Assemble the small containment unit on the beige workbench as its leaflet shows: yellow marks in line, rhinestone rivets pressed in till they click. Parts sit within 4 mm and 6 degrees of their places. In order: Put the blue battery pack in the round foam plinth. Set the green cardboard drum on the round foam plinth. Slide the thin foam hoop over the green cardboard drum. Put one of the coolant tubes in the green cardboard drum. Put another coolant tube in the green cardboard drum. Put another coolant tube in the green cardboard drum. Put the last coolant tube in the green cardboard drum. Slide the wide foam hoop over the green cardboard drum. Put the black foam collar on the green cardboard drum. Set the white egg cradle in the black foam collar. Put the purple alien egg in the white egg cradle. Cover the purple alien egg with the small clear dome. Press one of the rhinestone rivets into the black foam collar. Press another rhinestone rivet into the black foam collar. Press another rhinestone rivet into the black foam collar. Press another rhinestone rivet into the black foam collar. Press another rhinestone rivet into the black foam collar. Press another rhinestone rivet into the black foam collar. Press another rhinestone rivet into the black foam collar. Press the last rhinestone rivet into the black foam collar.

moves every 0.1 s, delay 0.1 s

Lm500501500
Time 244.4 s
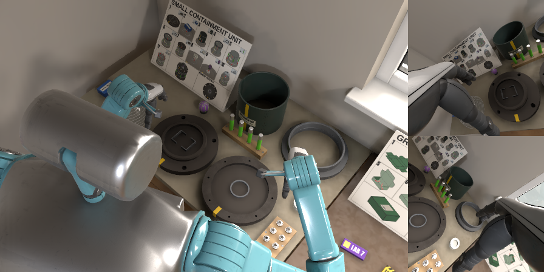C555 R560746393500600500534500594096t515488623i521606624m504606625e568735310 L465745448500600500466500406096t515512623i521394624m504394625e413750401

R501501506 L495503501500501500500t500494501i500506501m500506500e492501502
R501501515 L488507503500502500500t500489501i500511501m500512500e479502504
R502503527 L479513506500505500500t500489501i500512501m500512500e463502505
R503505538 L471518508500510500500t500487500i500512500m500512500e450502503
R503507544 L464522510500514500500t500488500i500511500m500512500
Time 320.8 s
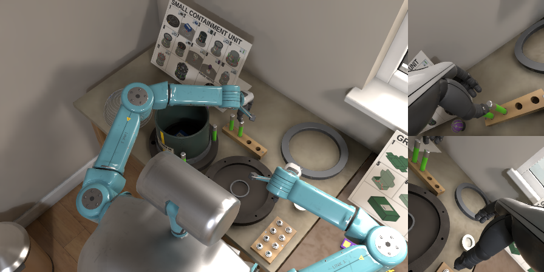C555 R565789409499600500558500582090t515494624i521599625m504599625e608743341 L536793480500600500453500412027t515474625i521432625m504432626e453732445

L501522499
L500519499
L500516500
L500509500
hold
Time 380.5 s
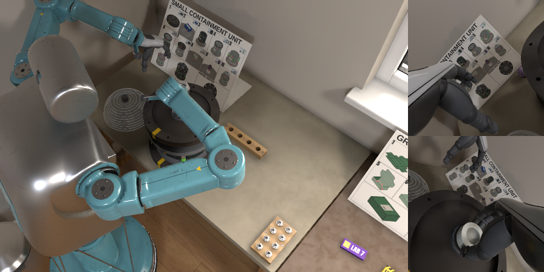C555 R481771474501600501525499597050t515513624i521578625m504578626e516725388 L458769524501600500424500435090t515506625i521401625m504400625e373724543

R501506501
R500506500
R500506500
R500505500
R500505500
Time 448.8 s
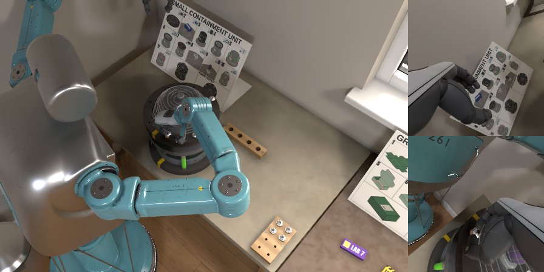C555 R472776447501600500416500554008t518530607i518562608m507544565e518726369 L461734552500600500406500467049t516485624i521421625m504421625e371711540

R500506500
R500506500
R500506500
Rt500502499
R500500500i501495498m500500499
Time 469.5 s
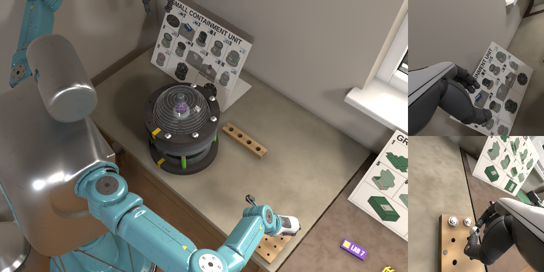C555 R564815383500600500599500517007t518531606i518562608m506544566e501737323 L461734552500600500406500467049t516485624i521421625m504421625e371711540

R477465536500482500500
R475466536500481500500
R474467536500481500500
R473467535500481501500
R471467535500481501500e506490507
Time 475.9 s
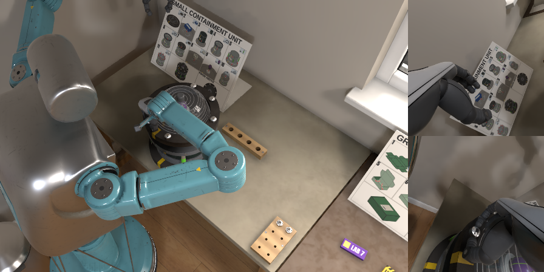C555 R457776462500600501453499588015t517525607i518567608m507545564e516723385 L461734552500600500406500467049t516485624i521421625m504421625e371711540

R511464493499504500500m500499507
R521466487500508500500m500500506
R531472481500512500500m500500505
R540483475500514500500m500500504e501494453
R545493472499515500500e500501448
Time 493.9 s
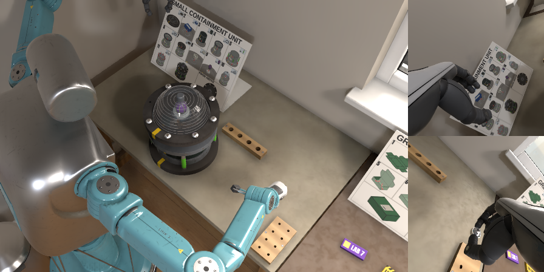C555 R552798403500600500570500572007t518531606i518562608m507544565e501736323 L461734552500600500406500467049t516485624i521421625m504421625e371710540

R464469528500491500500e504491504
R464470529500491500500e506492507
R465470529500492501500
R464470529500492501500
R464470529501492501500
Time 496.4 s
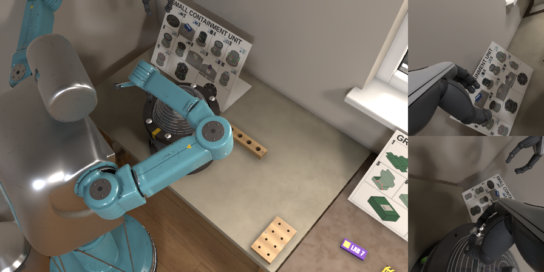C555 R456766483500600501505499600007t518531606i518562608m507544565e508720406 L461734552500600500406500467049t516485624i521421625m504421625e371711540

R495527503
R498515501
hold
hold
hold
Rt501503499i501495498m500501500
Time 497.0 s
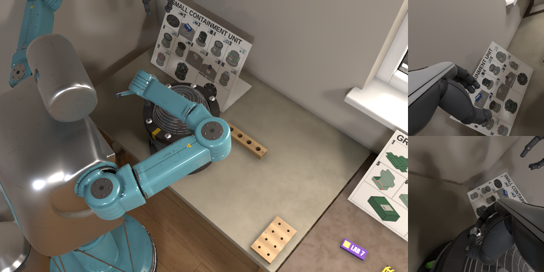C555 R455773484500600502504498600007t518531606i518562608m507544565e508724408 L461734552500600500406500467049t516485624i521421625m504421625e371711540

R501502499499500499500t501504498i501493497m500501499
R501504499498500499500t501505498
R500505500t501506498i501492497m500501498
R500506500
R500506500
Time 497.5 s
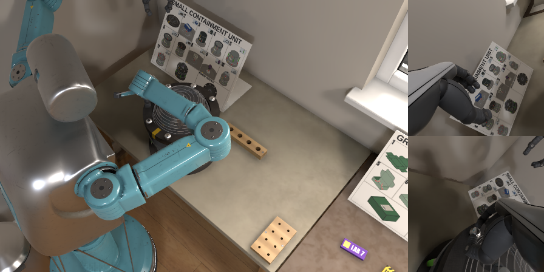C555 R455775483501600500504500600008t518531607i518562608m507545563e507725408 L461734552500600500406500467049t516485624i521421625m504421625e371711540

R500506500
R500506500
R500506500
R500506500
R500506500
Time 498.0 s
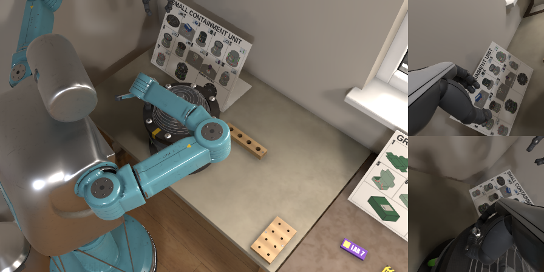C555 R455778484501600500504500600008t519531607i518562608m507545563e507726408 L461734552500600500406500467049t516485624i521421625m504421625e371711540

hold
R500500500
hold
hold
hold
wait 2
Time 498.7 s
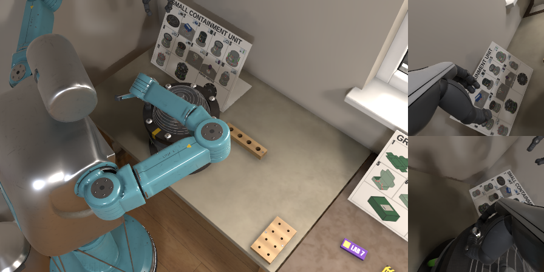C555 R455778483501600500504500600009t519530607i518562609m507545563e507726408 L461734552500600500406500467049t516485624i521421625m504421625e371711540

R500500499t500504498i501495498
Rt500501500i500499500
Rt500499500i500501500
Rt500498500i500502500
Rt500497500i500502500
Rt500497500i500502500
Rt500497500i500504500
Ri499504500
hold
Ri499502500
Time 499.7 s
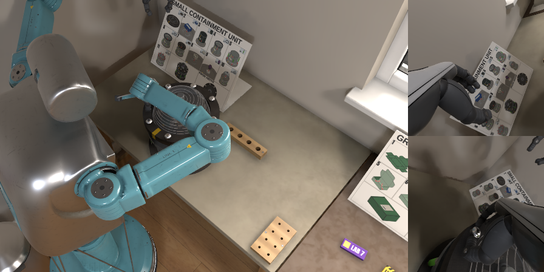C555 R455778483501600500504500600015t519526607i518567608m507545563e507726408 L461734552500600500406500467049t516485624i521421625m504421625e371711540

R500498500
R500493500
R500486501t499496500i500504500m500499504
R500482502t498492500i499509499m500499506
R498482505t497487505i498513505
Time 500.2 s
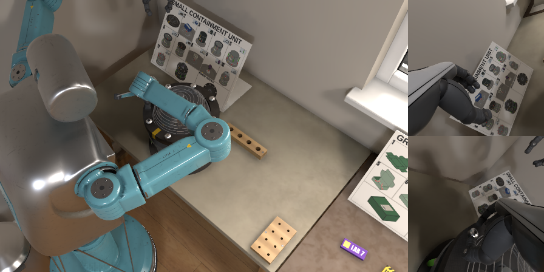C555 R455774484501600500504500600018t518524607i517570608m507545565e507724408 L461734552500600500406500467049t516485624i521421625m504421625e371711540

R494483512t497488508i498513508m500500506
R489485519m500500505
R486487527t498496504m500499505
R484489533t500498502
R482490536t500499501e474494528
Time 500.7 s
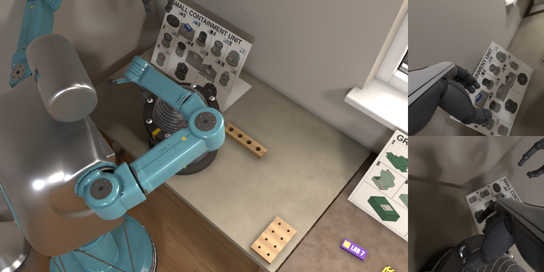C555 R451766491501600500504500600039t515511615i515585616m507544572e502720415 L461734552500600500406500467049t516485624i521421625m504421625e371711540

R481492536e473494526
R483493533501500501500e474498524
R486495529e477498519
R490496522e481499515
R492497515
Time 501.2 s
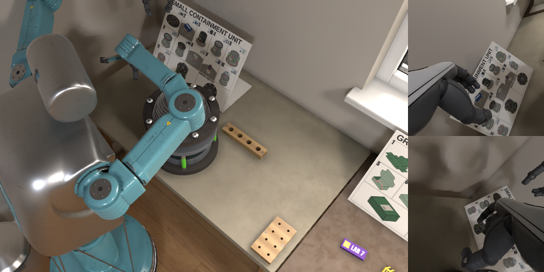C555 R442762510500600499504501600039t515510616i515585616m507543574e487718430 L461734552500600500406500467049t516485624i521421625m504421625e371710540

R496499508
hold
hold
hold
hold
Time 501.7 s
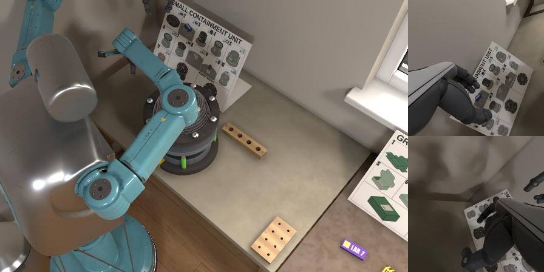C555 R441762513500600500504500600039t515510616i515585616m507543574e485718431 L461734552500600500406500467049t516485624i521421625m504421625e371711540

hold
hold
hold
hold
hold
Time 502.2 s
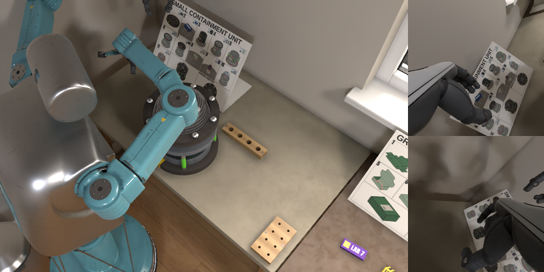C555 R441762513500600500504500600039t515510616i515585616m507543574e485719431 L461734552500600500406500467049t516485624i521421625m504421625e371711540

done
